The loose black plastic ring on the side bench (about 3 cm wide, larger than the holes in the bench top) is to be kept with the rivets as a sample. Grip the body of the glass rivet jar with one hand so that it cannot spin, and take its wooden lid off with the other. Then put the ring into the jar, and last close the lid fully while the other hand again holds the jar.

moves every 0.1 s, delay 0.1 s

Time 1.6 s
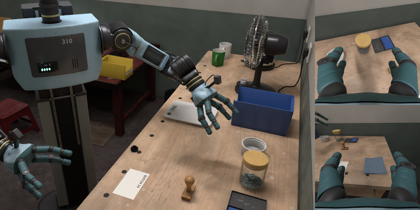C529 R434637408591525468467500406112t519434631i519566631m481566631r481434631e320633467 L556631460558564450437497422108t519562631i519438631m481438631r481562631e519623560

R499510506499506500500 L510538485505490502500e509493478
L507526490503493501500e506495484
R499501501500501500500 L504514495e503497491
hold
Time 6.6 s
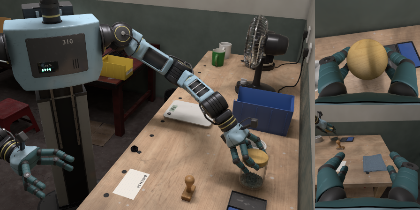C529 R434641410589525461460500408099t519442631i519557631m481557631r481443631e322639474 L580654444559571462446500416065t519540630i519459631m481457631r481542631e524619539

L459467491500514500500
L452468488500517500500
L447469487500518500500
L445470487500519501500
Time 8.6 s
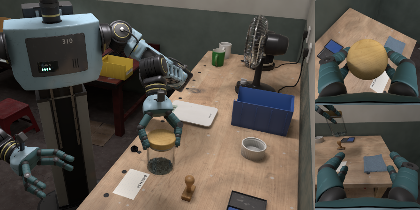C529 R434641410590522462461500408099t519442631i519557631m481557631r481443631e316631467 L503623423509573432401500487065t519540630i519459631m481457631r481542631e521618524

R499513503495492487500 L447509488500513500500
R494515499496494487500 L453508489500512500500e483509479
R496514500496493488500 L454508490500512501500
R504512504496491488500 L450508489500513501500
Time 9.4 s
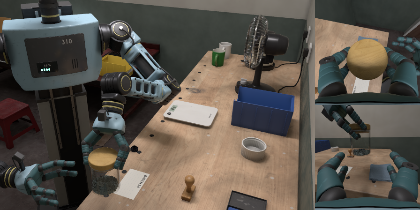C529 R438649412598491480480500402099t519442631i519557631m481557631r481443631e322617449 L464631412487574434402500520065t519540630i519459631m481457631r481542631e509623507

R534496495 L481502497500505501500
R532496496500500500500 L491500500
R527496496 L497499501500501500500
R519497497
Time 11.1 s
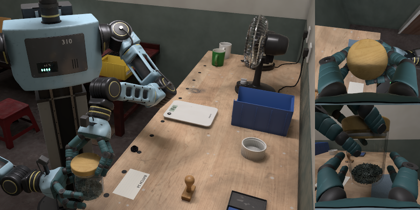C529 R455648409598489481481500402099t519442631i519557631m481557631r481443631e336622444 L456633409481574435404500527065t519540630i519459631m481457631r481542631e505623503

Rt500504500i500497500m500497500r500503500
Rt500505500i500495500m500495500r500505500
Rt500505500 Lt499463490i501555476m501557475r501444477
Rt500505500i500495500m500495500r500505500 Li501555476m501557475r501444477
Rt500505500i500495500m500495500r500505500 Li501555476m501557475r501444477
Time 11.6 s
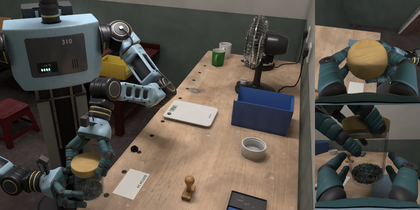C529 R455648409598489481481500402090t519447631i519553631m481553631r481447631e336622444 L456633409481574435404500527065t519540630i519459631m481457631r481542631e505623503

Rt500505500i500495500m500495500r500505500 Li501555476m501557475r501444477
Rt500505500i500495500m500495500r500505500 Li501555476m501557475r501444477
Rt500505500i500495500m500495500r500505500 Li501555476m501557475r501444477
Rt500505500i500495500m500495500r500505500 Li501555476m501557475r501444477
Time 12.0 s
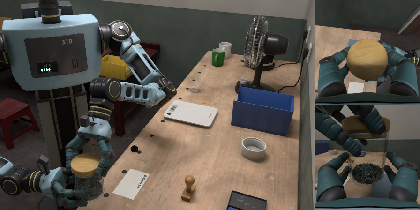C529 R455648409598489481481500402079t519453631i519548631m481548631r481452631e336622444 L456633409481574435404500527065t519540630i519459631m481457631r481542631e505623503

Rt500500501i500495500m500495500r500505500 Li501555476m501557475r501444477
Rt500499500i500495500m500499500r500501500 Li501555476m501557475r501444477
Rt500513500i500483500m500482500r500517500 Li501555476m501557475r501444477
Rt500529496i500461493m500460493r500540493 Li501555476m501557475r501444477
Rt500542489i500444479m500443479r500558478 Li501555476m501557475r501444477
Rt500542489i500443478m500443478r500558477 Li501555476m501557475r501444477
Rt500540489i500443477m500442477 Li501555476m501557475r501444477
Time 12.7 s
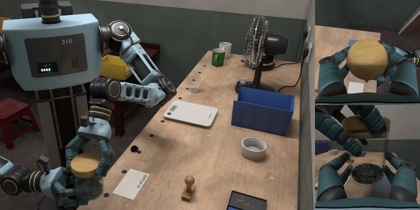C529 R455648409598489481481500402071t519456631i519543631m481544631r481457631e336622444 L456633409481574435404500527064t519540630i519459631m481457631r481542631e505623503

Rr500556478 Li501555476m501557475r501444477
Li501555476m501557475r501444477
Li501555476m501557475r501444477
Li501555476m501557475r501444477
L500499502t500468493i501549483m501551482r501450483
Lt500486499i501522497m501523497r501478497
Lt500501500i500499500m500499500r500501500
Lt500503500i500497500m500497500r500503500
Lt500504500i500496500m500496500r500504500
Lt500511500i500490500m500489500r500510500
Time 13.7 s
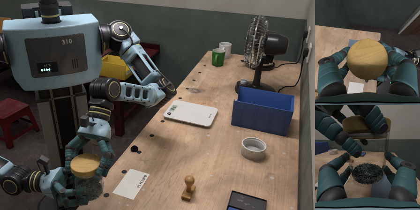C529 R455648409598490481481500402071t519457630i519543631m481544631r481457631e336622445 L456633409482574435404500527071t519543630i519456631m481455631r481545631e505623503

Lt500512500i500490500m500490500r500510500
R500498502 Lt500508501i500494500m500495500r500505500
Lt500501501
Lm500502500
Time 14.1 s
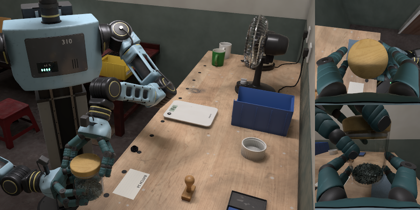C529 R455648409598489481481500402071t519457630i519543631m481544631r481457631e336622444 L456633409481574435404500527090t519554631i519448631m481447631r481553631e505623503

hold
R500498501498500500500
R499498500496500501500 L500499502
R499498497493500502500 L500498503
R498497495489500504500 L500498503499500500500
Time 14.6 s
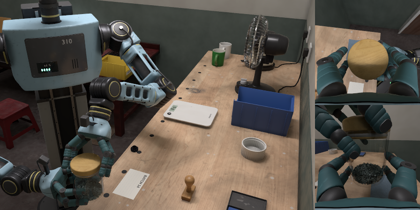C529 R455648409598489482481497402071t519457630i519543631m481544631r481457631e336622444 L456633409481574435404500527088t519552631i519448631m481448631r481552631e505623503

R497497494485500505500 L501497504
R497496493482500505500 L501497504e499503503
R497496492481500506500 L501496505499500500500
R497495492481500506500 L501497505
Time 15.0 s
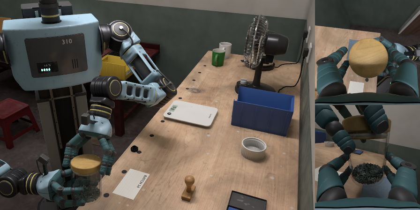C529 R454647406598492483482478404071t519457630i519543631m481544631r481457631e336620443 L456632410481573434404500527088t519552631i519448631m481448631r481552631e506623504

R497494491480500506500t500542488i500441475m500441475r500558475 L501497505498500501500
R497493492480500506500 L501496504
R497493493481500506500e500489493 L501496504
R498492493481500506500e501488492 L501496504499500500500
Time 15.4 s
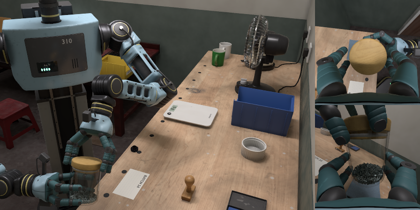C529 R453646403599495485485453413070t519457630i519543631m481544631r481457631e336618442 L456631411481572433404500527088t519552631i519448631m481448631r481552631e506624506

R498493494482500505500e502488492 L501497505
R498493495484500505500e502489493 L501497504499500500500
R498494496488500504500 L500498504
R499496498492500503500 L500498503
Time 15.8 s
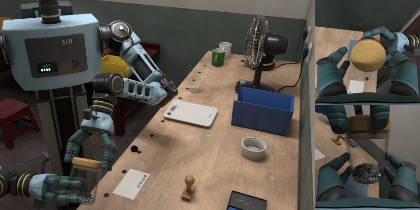C529 R453644400599498486488434425070t519457630i519543631m481544631r481457631e336613440 L457630412481571432404500527088t519552631i519448631m481448631r481552631e507624506

R499497500495500501500
hold
hold
hold
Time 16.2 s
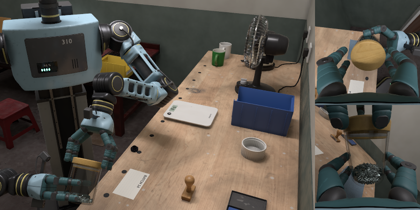C529 R452643400599499486489430430070t519457630i519543631m481544631r481457631e335612439 L457630413481571432404500527088t519552631i519448631m481448631r481552631e507624507

hold
hold
hold
hold
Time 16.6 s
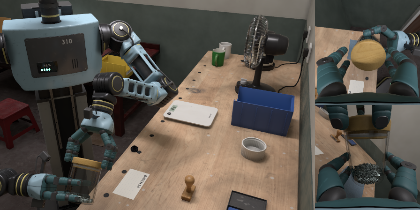C529 R452643400599499486489430430070t519457630i519543631m481544631r481457631e335612439 L457630413481571432404500527088t519552631i519448631m481448631r481552631e507624507

Lt500496500i500505500m500505500r500495500
hold
Lt500496500i500505500r500495500
Lt500496500i500505500m500505500r500495500
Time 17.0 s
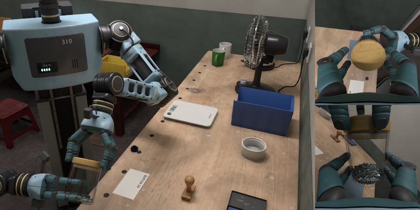C529 R452643400599499486489430430070t519457630i519543631m481544631r481457631e335612439 L457630413481571432404500527081t519549631i519451631m481451631r481549631e507624507

Lt500496500i500505500m500505500r500495500
Lt500496500i500505500r500495500
Lt500496500i500505500m500505500r500495500
Lt500496500i500505500m500505500r500495500
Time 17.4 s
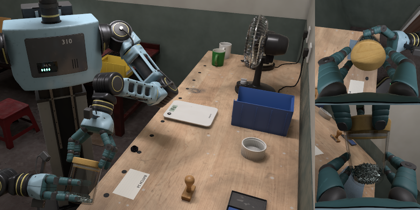C529 R452643400599499486489430430070t519457630i519543631m481544631r481457631e335612439 L457630413481571432404500527072t519545631i519456631m481456631r481544631e507624507

Lt499500500i500505500m500505500r500495500
Lt500501500i500501500m500505500r500500501
Lt500493500i500511500m500511500r500489500
Lt500476496i500534493m500532493r500465493
Lt500462491i500552481m500550481r500446480
Lt500460488i500555475m500555475r500443474
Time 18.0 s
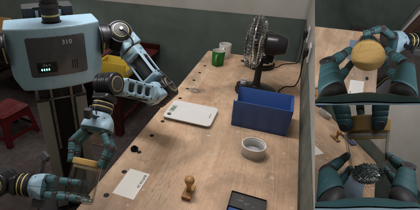C529 R452643400599499486489430430070t519457630i519543631m481544631r481457631e335612439 L457630413481571432404500527066t519542631i519460631m481461631r481541631e507624507

Li500556475r500445475
Lt499463489
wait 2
L501497504
L502494506
L502491509
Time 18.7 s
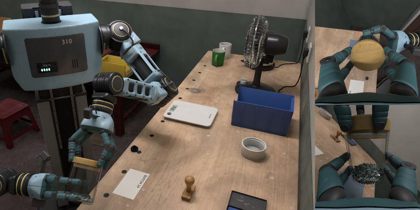C529 R453643400599499486489430430070t519457630i519543631m481544631r481457631e335612439 L457630413481571432404500527064t519540630i519460631m481461631r481539631e507624507

L503489511
L503488512
L503489511
L502489511
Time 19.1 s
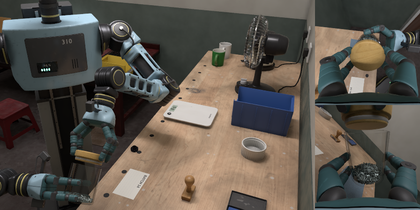C529 R452643400599499486489430430070t519457630i519543631m481544631r481457631e335612439 L458626416481571432404500527064t519540630i519460631m481461631r481539631e509624508

L502490510
L502492509
L502493507
hold
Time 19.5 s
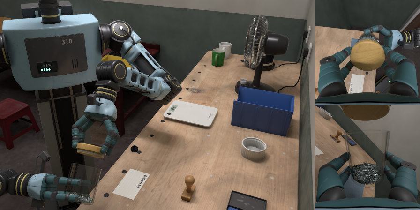C529 R452643400599499486489430429070t519457630i519543631m481544631r481457631e335612439 L459623420481571432404500527064t519540630i519460631m481461631r481539631e510623509

hold
hold
hold
hold
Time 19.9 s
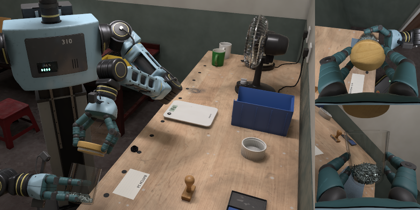C529 R452643400599499486489430429070t519457630i519543631m481544631r481457631e335612439 L459623420481571432404500527064t519540630i519460631m481461631r481539631e511622509

hold
L504499505501501500500
L509500511503501499500
L520502520507502497500
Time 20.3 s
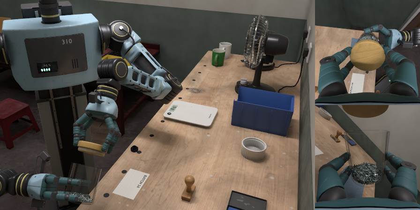C529 R452643400599499486489430429070t519457630i519543631m481544631r481457631e335612439 L460623421480572433404500528064t519540630i519460631m481461631r481539631e511622509

L529504528511502496500
L538510535515503495500e519491521
L542516539517503494500e519492525
L543523540518503494500
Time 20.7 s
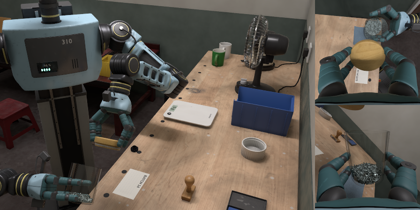C529 R452643400599499486489430430070t519457630i519543631m481544631r481457631e335612439 L471625431482581444405500531064t519540630i519460631m481461631r481539631e517620515

L542529540518503493500
L541533539518503493500
L541535538517503493500
L541537538517503494500
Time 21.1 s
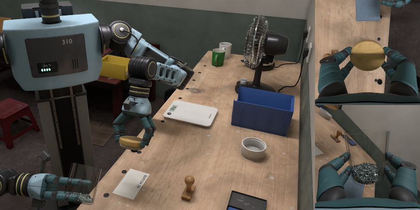C529 R453643400599499486489430430070t519457630i519543631m481544631r481457631e335612439 L486636446487592464406500535064t519540630i519460631m481461631r481539631e523617527

L540538537517503494500
L538540537516503493500
L537541535515503493500
L534542532514502494500
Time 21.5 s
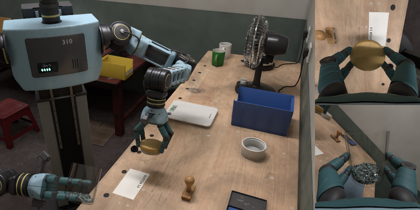C529 R453643400599499486489430430070t519457630i519543631m481544631r481457631e335612439 L500651459493598483408500538064t519540630i519460631m481461631r481539631e527613539

L529542528512502495500
L521539521509502496500
L514536515506501496500
L507529508
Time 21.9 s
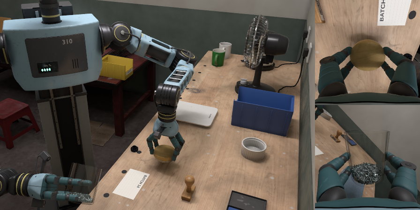C529 R453643400599499486489430430070t519457630i519543631m481544631r481457631e335612439 L510666469498600498409499541064t519540630i519460631m481461631r481539631e528611545

L502522504
L499513502
L499507501500500500500
hold
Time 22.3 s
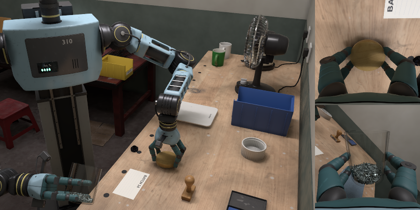C529 R453643400599499486489430430070t519457630i519543631m481544631r481457631e335612439 L512674470500600499409500541064t519540630i519460631m481461631r481539631e527613546

hold
hold
L500500501500500500500
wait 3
L500499501500500500500
hold
hold
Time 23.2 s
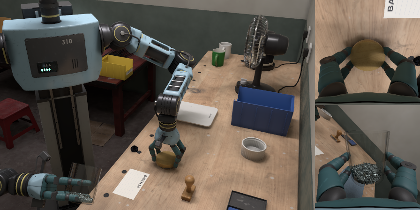C529 R453643400599499486489430430070t519457630i519543631m481544631r481457631e335612439 L512674470501600500409501541064t519540630i519460631m481461631r481539631e527613545

hold
Lt499465491i501554476m501553476r501448477
Lt499482498i501529494m501528494r501472494
L499500501t500501500i500499500m500499500r500501500
Lt500502500i500498500m500498500r500502500
Lt500504500i500496500m500496500r500504500
Lt500507500i500493500m500492500r500508500
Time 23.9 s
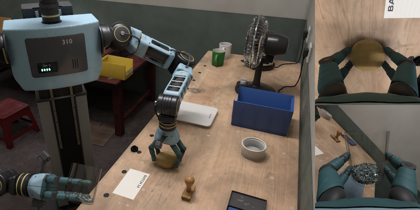C529 R453643400599499486489430430070t519457630i519543631m481544631r481457631e335612439 L512674470501600500409501541069t519543630i519457631m481458631r481542631e527613545

Lt499508500i500492500m500492500r500509500
Lt499504500i500495500m500495500r500506500
Li500499500r500502500
L499497501
